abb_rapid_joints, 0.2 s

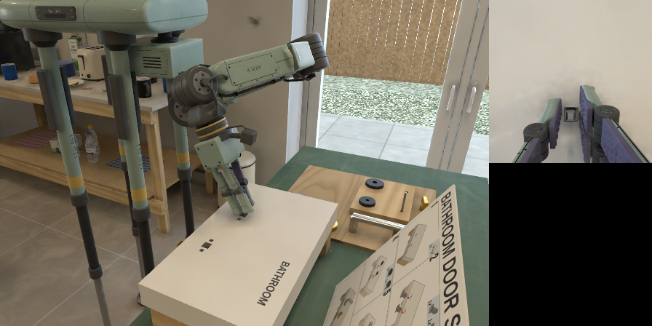R joints -6 114 79 124 87 95 -112, 503 -344 144, 41 -6 -91, -15 -99 -1, 17. Torso joints 591. Base. Camera 710 -949 529, -29 86 -42, 95 32 -1
MoveAbsJ [-5.7,113.9,78.8,124.4,86.9,94.8,-111.5], vmax, fine, tool0;
g_MoveTo 17.1;
Set_torso [591.0];
Set_base [0.0,0.0,0.0];

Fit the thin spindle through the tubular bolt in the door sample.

MoveAbsJ [-5.6,113.9,78.8,124.3,87.0,94.8,-111.5], vmax, fine, tool0;
g_MoveTo 19.9;
